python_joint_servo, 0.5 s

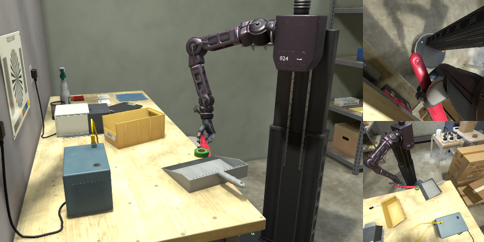R joints 43 77 -122 104 -4 -16 -48, 220 -370 -27, 68 -18 -72, -56 51 -66, 0, tips 13 27 103, 17 39 103, 4 38 102, -10 45 101, -24 48 90. Torso joints 880. Camera 1487 415 556, -78 -55 -30, -58 82 0
arm.servo_j([0.752, 1.351, -2.130, 1.820, -0.077, -0.278, -0.836])
arm.gripper.move(0.000)
arm.move_thumb(0.013, 0.027, 0.103)
arm.move_index(0.017, 0.039, 0.103)
arm.move_middle(0.004, 0.038, 0.102)
arm.move_ring(-0.010, 0.045, 0.101)
arm.move_little(-0.024, 0.048, 0.090)
torso.move(0.880)

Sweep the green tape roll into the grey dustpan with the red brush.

arm.servo_j([0.868, 1.381, -2.206, 1.885, 0.038, -0.301, -0.944])
arm.move_thumb(0.016, 0.052, 0.094)
arm.move_index(0.016, 0.025, 0.097)
arm.move_middle(0.005, 0.028, 0.095)
arm.move_ring(-0.009, 0.040, 0.099)
arm.move_little(-0.022, 0.045, 0.089)
